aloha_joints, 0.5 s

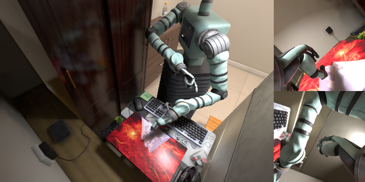R joints 81 -10 -87 92 -2 -19 15, 166 364 299, 39 85 -34, -87 47 17, 0, tips 27 65 80, 24 92 102, 4 34 54. L joints -21 18 21 115 7 -34 42, 356 507 129, 51 23 -83, -69 -48 -55, 18, tips 14 -18 90, 14 -61 91, 5 -37 62. Torso joints 313. Camera 495 842 836, -8 -67 -74, -100 9 2
[-0.371, 0.306, 0.362, 2.004, 0.128, -0.595, 0.734, 0.23, 0.014, -0.018, 0.090, 0.014, -0.061, 0.091, 0.005, -0.037, 0.062, 1.410, -0.171, -1.522, 1.604, -0.034, -0.335, 0.258, 0.00, 0.027, 0.065, 0.080, 0.024, 0.092, 0.102, 0.004, 0.034, 0.054, 0.313]

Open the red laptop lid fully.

[-0.437, 0.171, 0.358, 2.002, -0.034, -0.433, 0.676, 0.23, 0.014, -0.018, 0.089, 0.013, -0.062, 0.092, 0.006, -0.037, 0.063, 1.172, -0.212, -1.453, 1.482, 0.045, -0.412, 0.379, 0.00, 0.028, 0.066, 0.080, 0.024, 0.092, 0.102, 0.004, 0.034, 0.054, 0.313]
